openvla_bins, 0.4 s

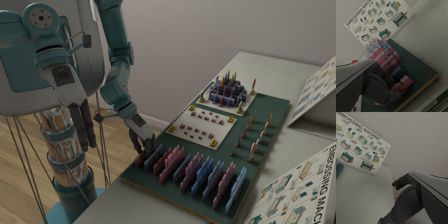R -184 34 634, 3 82 56, 48 49 -73, 96, tips 15 -12 123, 21 106 124, 4 106 125. L -80 133 979, 2 82 57, -86 -28 43, 1, tips 15 -35 124, 16 -58 126, 6 -44 75. Base. Camera 710, -3 -82 -56

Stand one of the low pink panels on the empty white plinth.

128 128 128 128 128 128 255 128 128 128 128 128 128 128 128 128 128 130 129 128 128 128 1 128 127 128 128 129 128 128 128 128 128 128 128
